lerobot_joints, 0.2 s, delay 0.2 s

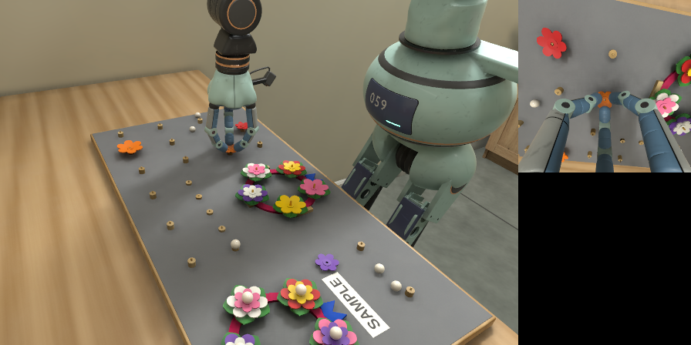R joints 6 41 111 2 21 -77, 444 -47 45, 1 0 -100, 35 94 0, 14, tips 0 -13 147, 14 8 147, -13 8 147. Torso joints 291. Base. Camera 752 558 437, -44 -70 -56, -86 50 5
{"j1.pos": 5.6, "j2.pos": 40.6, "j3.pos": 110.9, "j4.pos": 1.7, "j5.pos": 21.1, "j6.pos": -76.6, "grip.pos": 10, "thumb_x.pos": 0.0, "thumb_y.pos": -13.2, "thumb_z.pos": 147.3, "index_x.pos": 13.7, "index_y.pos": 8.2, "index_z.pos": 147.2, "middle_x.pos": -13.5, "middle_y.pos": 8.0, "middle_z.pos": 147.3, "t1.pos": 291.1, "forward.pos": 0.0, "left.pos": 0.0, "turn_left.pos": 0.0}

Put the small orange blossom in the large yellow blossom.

{"j1.pos": 3.1, "j2.pos": 37.2, "j3.pos": 112.0, "j4.pos": 0.8, "j5.pos": 23.4, "j6.pos": -76.3, "grip.pos": 0, "thumb_x.pos": 0.0, "thumb_y.pos": -6.8, "thumb_z.pos": 144.6, "index_x.pos": 9.0, "index_y.pos": 5.5, "index_z.pos": 144.7, "middle_x.pos": -7.1, "middle_y.pos": 3.7, "middle_z.pos": 144.0, "t1.pos": 291.2, "forward.pos": 0.1, "left.pos": 0.0, "turn_left.pos": 0.0}
